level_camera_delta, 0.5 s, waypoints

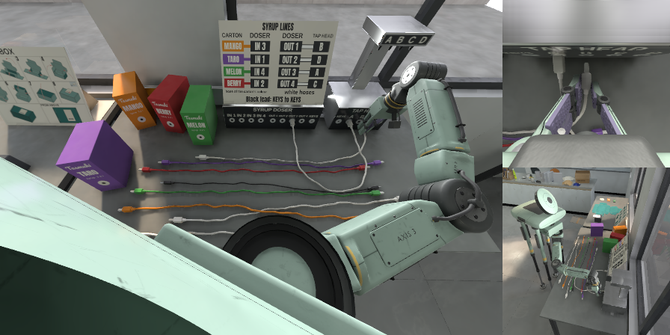R 467 486 510, 1 98 22, 100 -1 -2, 15. Base. Head 24 57. Camera 551, 0 84 55, 100 0 0

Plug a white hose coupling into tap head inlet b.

R501499512500500500494 B500500500 E501499
